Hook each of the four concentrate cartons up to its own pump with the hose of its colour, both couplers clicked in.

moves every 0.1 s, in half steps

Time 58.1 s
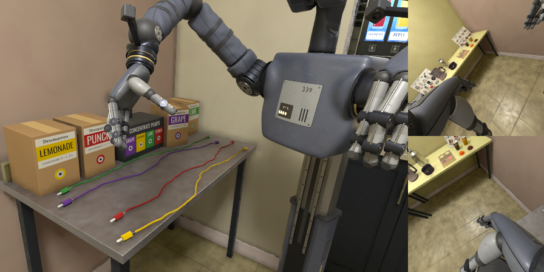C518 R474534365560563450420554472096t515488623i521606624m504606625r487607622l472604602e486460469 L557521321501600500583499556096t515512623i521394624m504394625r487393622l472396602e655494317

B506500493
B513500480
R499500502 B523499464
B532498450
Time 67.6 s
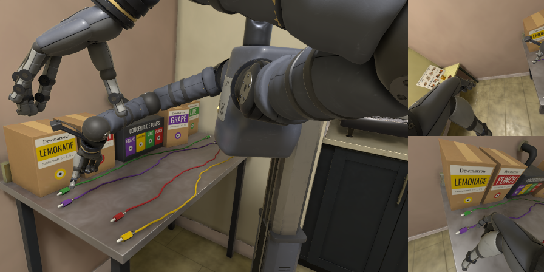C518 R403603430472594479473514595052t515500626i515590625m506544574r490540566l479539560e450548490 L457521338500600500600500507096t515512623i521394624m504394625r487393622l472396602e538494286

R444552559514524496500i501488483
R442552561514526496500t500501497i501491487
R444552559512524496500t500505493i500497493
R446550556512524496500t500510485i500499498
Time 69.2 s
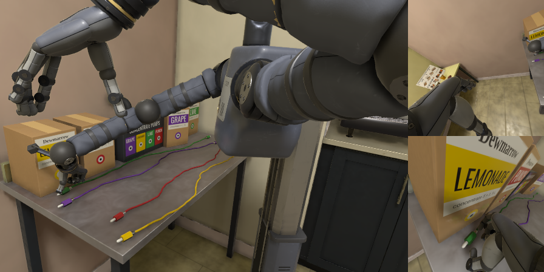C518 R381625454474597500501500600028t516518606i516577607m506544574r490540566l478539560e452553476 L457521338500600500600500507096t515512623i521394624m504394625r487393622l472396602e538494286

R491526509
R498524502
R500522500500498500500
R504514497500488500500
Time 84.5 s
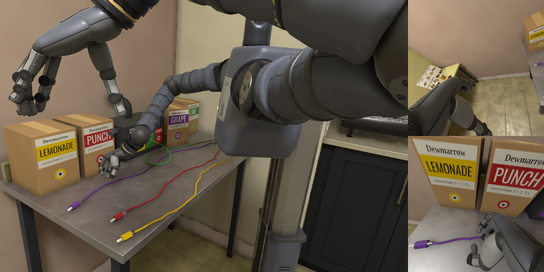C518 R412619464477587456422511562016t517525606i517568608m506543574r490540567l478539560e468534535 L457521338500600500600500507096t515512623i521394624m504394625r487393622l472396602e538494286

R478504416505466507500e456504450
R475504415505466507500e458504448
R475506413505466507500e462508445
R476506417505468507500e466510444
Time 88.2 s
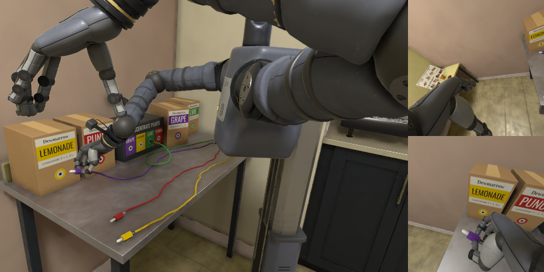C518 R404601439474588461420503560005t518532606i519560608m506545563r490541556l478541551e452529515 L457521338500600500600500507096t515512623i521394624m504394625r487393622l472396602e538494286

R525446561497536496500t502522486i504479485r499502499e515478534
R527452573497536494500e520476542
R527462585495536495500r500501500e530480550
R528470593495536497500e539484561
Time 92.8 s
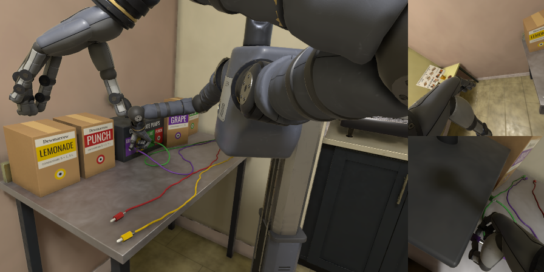C518 R424617536468594489545526586006t517532607i518560608m506546562r490544556l478542551e501554547 L457521338500600500600500507096t515512623i521394624m504394625r487393622l472396602e538494286

Rt501516491i504483489
Rt502518489i505481487
Rt502521487i505479485
Ri505478484
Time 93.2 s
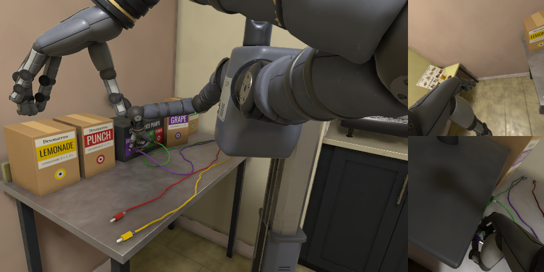C518 R423617536468594489545526586006t517532607i518560608m506546562r490544556l478542551e501554547 L457521338500600500600500507096t515512623i521394624m504394625r487393622l472396602e538494286

R496498503
R487498506500504500500
R475498510500506500500
R473496510500506500500
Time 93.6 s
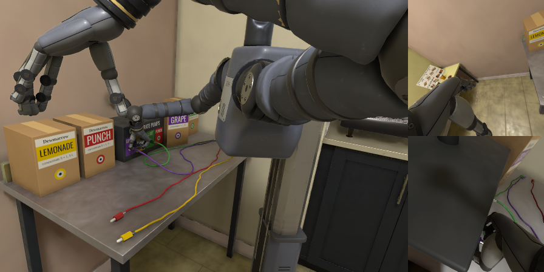C518 R422617536468594490547525584005t515533606i518561608m506546562r490544556l478542551e500555546 L457521338500600500600500507096t515512623i521394624m504394625r487393622l472396602e538494286

R475496510
hold
hold
Rt506521487i505478485
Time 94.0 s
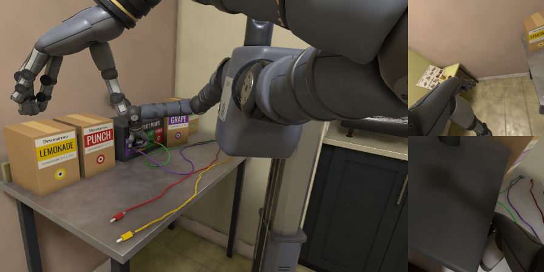C518 R421617537469594490548525584005t514533606i518561608m506546562r490544556l478542551e499556545 L457521338500600500600500507096t515512623i521394624m504394625r487393622l472396602e538494286

R482496505
hold
R484496504t505519489i504481487
R492498503t502508496i502491496
R500498500t500499500i500501500
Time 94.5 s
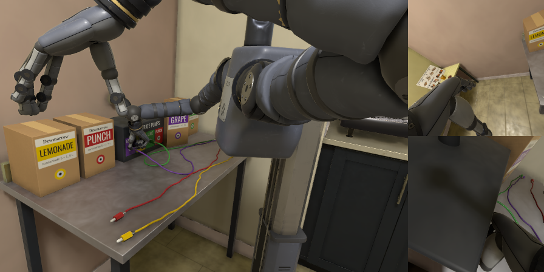C518 R421617537468594490548525584005t514533606i518561609m506546562r490544556l478542551e499555545 L457521338500600500600500507096t515512623i521394624m504394625r487393622l472396602e538494286

R504500497t500498500
Rt499496501i499503500
R505500495501502504500t499495501i499504500
R507500495503504508500t501495500i499507500m500499504r500498503l500499503
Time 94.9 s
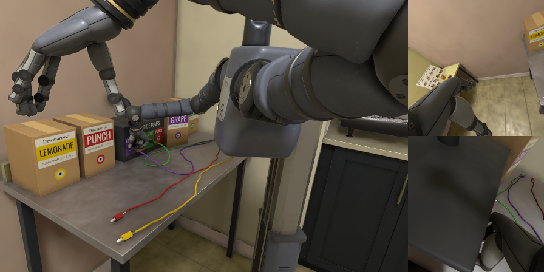C518 R422617536467594490548526584011t514529607i517564609m506546562r490544556l478542551e500555546 L457521338500600500600500507096t515512623i521394624m504394625r487393622l472396602e538494286

R517500493510506515500t502496499i499506499m500499506r500499503 L500500500
R527502488516508524500t503498499i500503499m500500506r500499505l501498506
R522502487511506521500m500500506r500499503l501499503
R513500492i500499500m500499505r500497504
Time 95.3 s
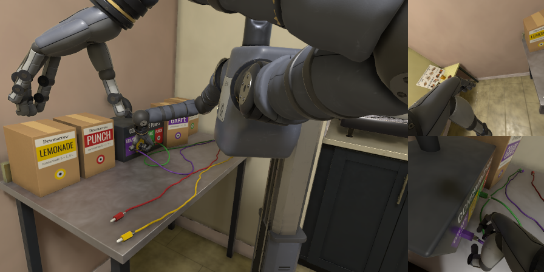C518 R425617534454589500549526584017t516525606i517570608m506545569r490542561l478539556e505555548 L457521338500600500600500507096t515512623i521394624m504394625r487393622l472396602e538494286

Rm500499504r500498503l500500502
R498500500m500499503r500499503l500500503 L500500498
Rr500500502l500500502
Rr500500502l501500502
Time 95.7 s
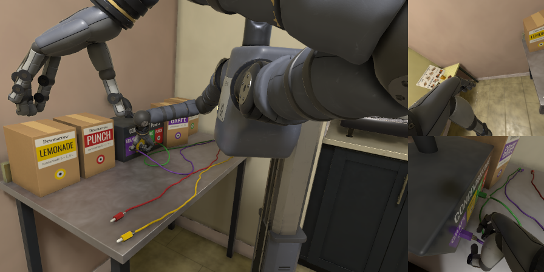C518 R426617534453589500549526583016t517525606i517569608m506543574r490540565l478539558e505555548 L456521338500600500600500507096t515512623i521394624m504394625r487393622l472396602e538494286

R502498498
R507482493500492500500
R514462486500484500500
R521464467502474500500e511466521
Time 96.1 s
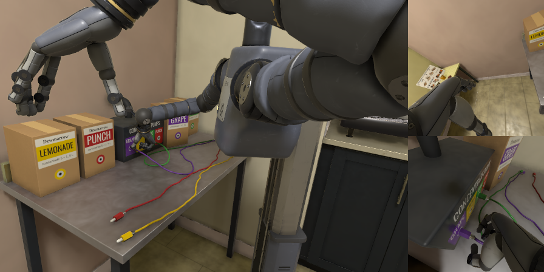C518 R427613532454589497544526586016t517525606i517569608m506543574r490540566l479539559e507552550 L456521338500600500600500507096t515512623i521394624m504394625r487393622l472396602e538494286

R524482444504468499500e508480513
R522496426506464501500
R518502417506462501500 L500500500
R515506409506462501500
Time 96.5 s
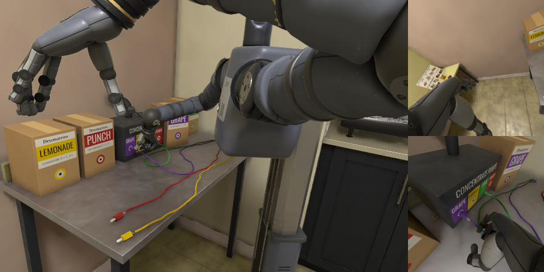C518 R432610520455589490523522595016t517525606i517569608m506543574r490540566l479539559e507552550 L457521338500600500600500507096t515512623i521394624m504394625r487393622l472396602e538494286

R512508405506462501500
R514508405506462501500
R514508405505462503500e484534472
R512508403505462503500e481536468
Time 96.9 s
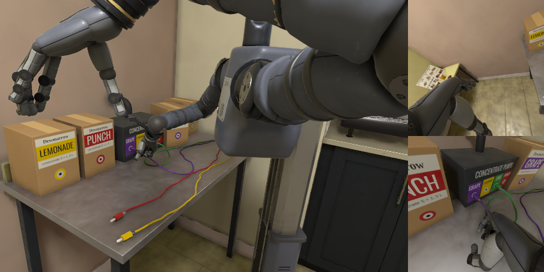C518 R435612496459589480491517598016t517525606i517569608m506543574r490540566l479539559e505560544 L457521338500600500600500507096t515512623i521394624m504394625r487393622l472396602e538494286

R512510403507464503500e481540464
R514510403507464503500e480538462
R512510405505462505500e480534460
R512508405505462505500e482534460
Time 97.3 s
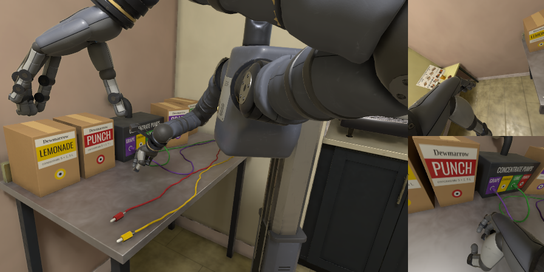C518 R438614475463589474464512592016t517525606i517569608m506543574r490540566l479539559e500568536 L457521338500600500600500507096t515512623i521394624m504394625r487393622l472396602e538494286

R512508405505462505500e482532458
R512508405503462506500e480530457
R512510405503462506500e480528457
R514510405503462506500e479524455
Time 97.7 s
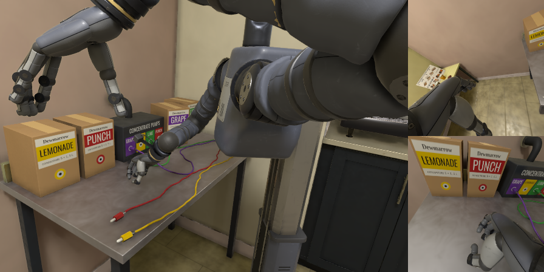C518 R441616454468589467438507578016t517525606i517569608m506543574r490540566l479539559e496575526 L457521338500600500600500507096t515512623i521394624m504394625r487393622l472396602e538494286

R512510403503462506500e477520455
R512512405503464506500e477520453
R513514407501464506500e479518455
R511518422501470506500e485514464
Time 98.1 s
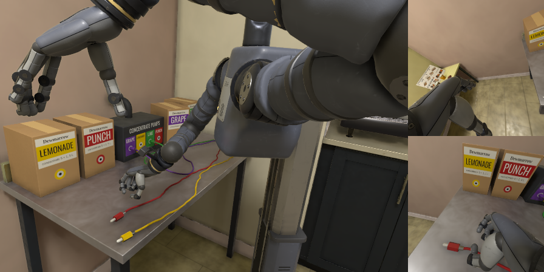C518 R444619432474588460419502558016t517525606i517569608m506543574r490540566l479539559e491580516 L457521338500600500600500507096t515512623i521394624m504394625r487393622l472396602e538494286

R508520442501478504500
R506514469500486502500
R503506490
R500502498498498500500
